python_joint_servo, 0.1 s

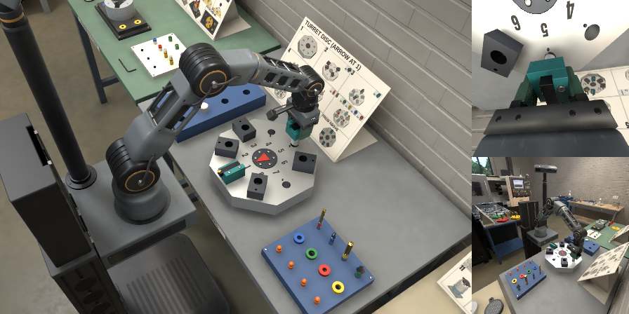R joints 5 35 87 0 57 -5, 572 -45 145, 0 -1 -100, 0 100 -1, 48. Torso joints 527. Base. Camera -91 -718 1153, 34 52 -78, 85 -52 2
arm.servo_j([0.086, 0.616, 1.525, -0.006, 0.999, -0.085])
arm.gripper.move(0.048)
torso.move(0.527)
base.move(0.000, 0.000, 0.000)

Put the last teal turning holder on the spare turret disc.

arm.servo_j([0.085, 0.612, 1.529, -0.005, 0.999, -0.085])
arm.gripper.move(0.038)
